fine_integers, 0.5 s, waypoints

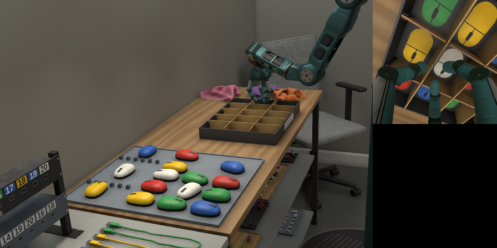R 510 -5 84, 1 -2 -100, -37 93 -2, 30, tips 0 -24 152, 20 12 153, -20 11 152. Base. Camera -800 1656 701, 70 -64 -32, -69 -72 -7
50954,-460,8420,-5985,30760,-318,2993,0,-2350,15236,2049,1183,15265,-1960,1132,15206,0,0,0

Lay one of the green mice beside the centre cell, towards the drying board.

50959,-461,8971,-5981,30760,-318,9039,0,-5631,15249,4832,2766,15280,-4833,2767,15222,-6,0,4
